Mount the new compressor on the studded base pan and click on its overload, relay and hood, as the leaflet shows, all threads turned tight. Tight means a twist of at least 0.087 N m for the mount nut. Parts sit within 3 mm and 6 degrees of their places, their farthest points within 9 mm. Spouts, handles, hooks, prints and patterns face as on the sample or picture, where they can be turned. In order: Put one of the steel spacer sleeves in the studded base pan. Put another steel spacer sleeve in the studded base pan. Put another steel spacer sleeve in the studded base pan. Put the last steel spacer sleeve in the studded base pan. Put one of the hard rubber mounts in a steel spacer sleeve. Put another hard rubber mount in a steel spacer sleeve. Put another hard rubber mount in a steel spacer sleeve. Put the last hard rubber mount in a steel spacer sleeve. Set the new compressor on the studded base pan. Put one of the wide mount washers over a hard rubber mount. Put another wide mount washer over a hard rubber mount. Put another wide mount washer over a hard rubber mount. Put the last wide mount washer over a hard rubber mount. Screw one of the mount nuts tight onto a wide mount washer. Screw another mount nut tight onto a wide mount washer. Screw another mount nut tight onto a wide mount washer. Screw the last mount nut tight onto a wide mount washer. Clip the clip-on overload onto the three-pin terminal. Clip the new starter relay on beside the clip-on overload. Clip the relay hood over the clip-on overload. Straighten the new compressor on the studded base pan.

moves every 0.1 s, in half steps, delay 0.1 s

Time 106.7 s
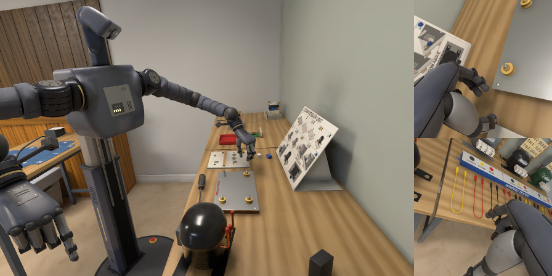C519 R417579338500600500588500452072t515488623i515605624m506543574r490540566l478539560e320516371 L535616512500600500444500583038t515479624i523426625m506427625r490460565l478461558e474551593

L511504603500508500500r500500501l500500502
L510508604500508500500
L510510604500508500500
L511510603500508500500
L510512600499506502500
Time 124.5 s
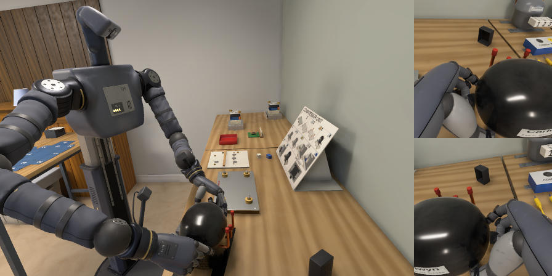C519 R480616368530572563590500457049t505502623i514588625m506544571r490540564l479539558e373548360 L490616398488571431401500517050t503499623i513411625m506456571r490459563l478460557e455592513

R513504533t510511502 L487500467e502492477
R515500538m500500499r500501499 L484498464e506490474
R514496540t513510502 L482492463e505488476
R511488538m500500499r500500499 L481484466e506490478
R510480536505498498500 L480476468e507490481
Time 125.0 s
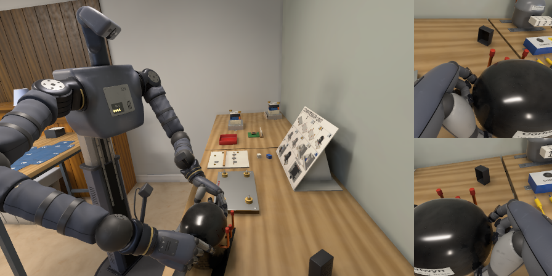C519 R480614370530572562590500456049t498503622i512591624m506544570r490541562l479540556e373545359 L489615397488573432401499516052t497499621i512408625m506456571r490459563l478460557e459590512

R508472535 L479466470493502501500e509488480
R506462534506496501500 L478454472492502503500e509486480
R507450532506496501500t518509503m500500501 L476442475492502503500m500500501e509486477
R508440535504496500500t517511503i504483502 L476438480494502504500r500500501
R508440535504496497500t517512503i504480502 L477436483492502503500
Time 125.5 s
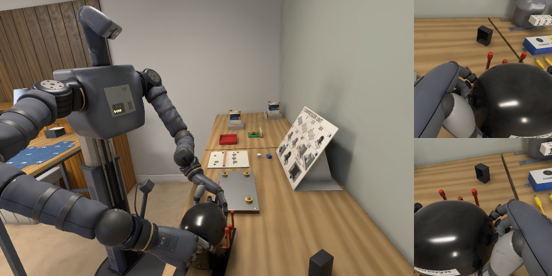C519 R480611370528572563589505455052t497503622i511597623m506544570r490541562l479540556e373539357 L489612395487574434401496515054t495500621i511405624m506456570r490459563l478460557e462588511

R505450536504496497500t517513503i504479502 L476440484
R507462537t518514503i505477502 L478450485491504500500t519487503i504518501
Rt519515503i505475502m500500499
Rt519516503i505474502 Lt519485504i504520501r500500499
Rt519517502i505473501
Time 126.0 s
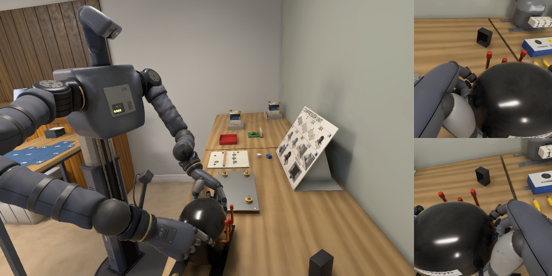C519 R480607370527572564589507455051t496504622i511598623m506544570r490541562l479540556e372537356 L489609395485573434401494515053t495499621i511404624m506456570r490459563l478460557e462588511

R509470537t518518502i505472501 L480456486
R508462539t518520502i505470501 L481448489494504499500
R512448545504496495500 L483436494t520483503i505522501m500501500l501500499
R515436552506496496500t518522501i505468500m500500499r500501499l500500499 L487422500496504498500t520482503i505524501r500500499
R519426562507494495500 L490410511498504499500
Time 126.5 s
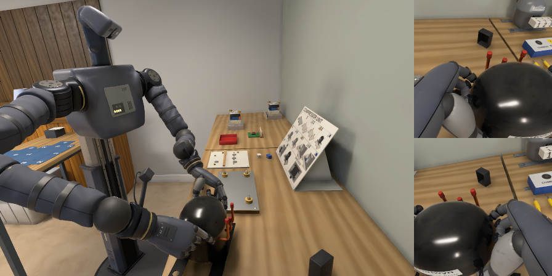C519 R480604371527571565589508455051t495505621i511598623m506544569r490541562l479540556e372534356 L489606397485574434401493515053t495498621i511404624m506456570r490459563l479460557e464587512

R525420574507494495500t519524501i505466500 L496400522498504499500t520481503i505526501l500500499
R532426591507492495500t519525501i506464500r500500499 L503412539496502498500t520480503i505527500e532484516
R539446609 L510436558m500499499e530492539
R543466623503490495500t519527501i506462499m500500499r500500499l500500499 L513458570494502499500e520502556
R546472626t520528500i506461498 L515466576494500499500e515502562
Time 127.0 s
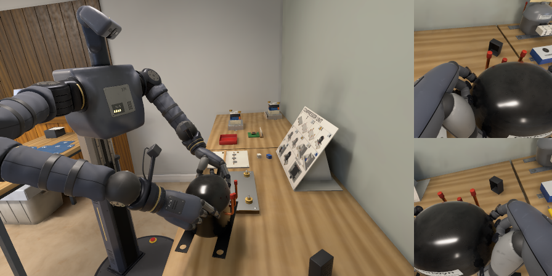C519 R486594385526569568589509456050t495506621i511598623m506544568r490541560l479540555e380526356 L495595410487577437401493513053t494498621i511404624m506456569r490459562l479460556e470586522

R545470624501490494500t519530500i506460498m500501498r500501498 L516464574492500498500e514500564
R542470620501488494500i506459498l500501499 L513464570492498498500t520478503i505529500e509498564
R542470620503486495500t520532499i507458497m500501498 L511464570492498498500e507496563
R542470620503486495500t520533499i507457497l500501499 L511466570492498498500e507492565
R542470620501486494500t520534498i507456496r500500499l501500499 L513468570492498498500t521477503i505531500r499500499e506490567
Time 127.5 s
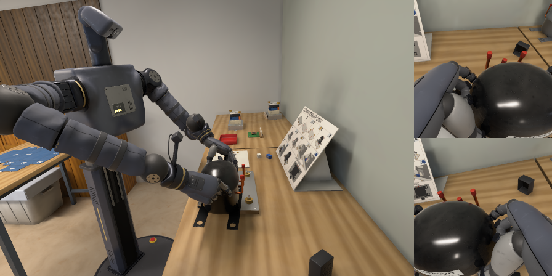C519 R497594408522568570592510462050t494506621i511598623m506545566r490542559l478541553e405512363 L504594434490577437400493506052t493497621i511404624m506456568r490459562l479460556e471586543

R542470620501488494500t520535498i507454496m500500499 L516468569492498498500t521476502i506532500l500500499e503486568
R542470622501488494500 L516468569492500498500t521475502i506533499e502482570
R540472621501488494500t520537497i507452495m500500498r499501498l500501499 L516466569492500498500e501476572
R539472618501488494500t521535497i507453495 L513468566493500497500t521473502i506535499m500500499r500499499e498474570
R536474615503488493500t521534498i507454496l500501499 L513468561493500497500t521472501i506536498e497472567
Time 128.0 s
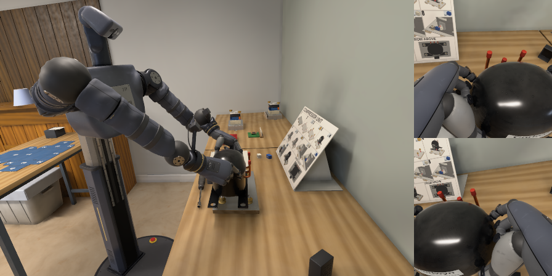C519 R507594431517569570594510467049t494507621i511598623m506545564r490542557l479541552e426503380 L512594457494577436400492500052t493496621i511403624m506456568r490459561l478460555e470581565

R531476606503488493500t521531499i507456497l500500499e550500557 L510472553492500498500t521471501i506538498e497472558
R524478593t521525501i506462499m500500499e542500551 L505472540e497474547
R518476577t520518502i505468500e534496545 L500474524t521469500i506540497e500478533
R512474563t520514503i505472501e525496536 L494472508e502484519
R505474549t520517502i505470501e516496523 L489472495t522467500i507542497m500500499r500500499l500499499e504492506
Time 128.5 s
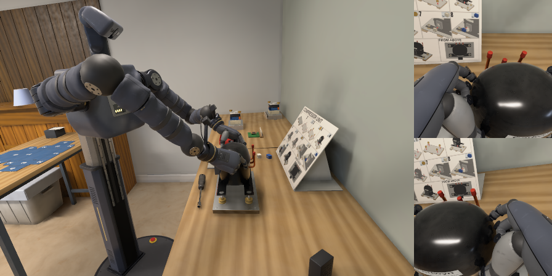C519 R514595447515569571595510470049t494507621i511597623m506545563r490543556l478542551e435504391 L518595473496576436400492497051t492495621i511403624m506456568r490459560l478460555e467575579

Rt521526501i506462499 Lt522466499i507544496e506498496
Rt521536497i507453495
Rt521538496i508451494 Lt522464498i507546495
hold
R497474534501494494500t521534497i507453495 L481470480t522463497i507548494m500500499r500499499l501500499
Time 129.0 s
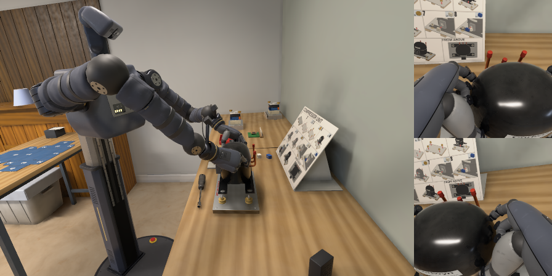C519 R514596448515569571595510470047t494509621i511598623m506545562r490543556l478542551e436504392 L519595474496576436400492497050t492494621i511403623m506456567r490459559l478459554e467574580

R493478532500494496500t521529499i507458497 L479478479490506497500t522462497i507549494m500500498
R492484531499494497500t521521501i506465499 L477484478489506499500t523461496i508551493r500499498l501500498
R492490531t521514502i505471501 L477488478t523464497i508549494m500499498r500499498
R493490532t521510503i505476502 L480486477t523469499i507545496m500499498l500499498
R496490531t520508503i504478502 L484484479t523475501i506539498r500499498
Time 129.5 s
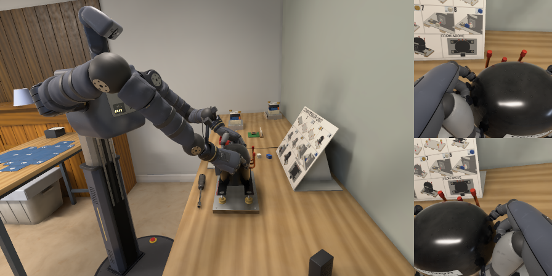C519 R513598448514571569595510470048t494508621i511598623m506545562r490543556l478542551e437504394 L518599474495575434401490497048t491492620i511402623m506455564r490457557l479459552e465575580

R498484532503496495500t520514503i505473501 L484478479t523482503i505532501
Rt520525501i506463499m500500501 Lt523485503i505529501
R498474532t521535497i507454495
Rt521538496i507451494 Lt523477502i506536499
Rt521536496i507452494 L484468477t523468500i507544497
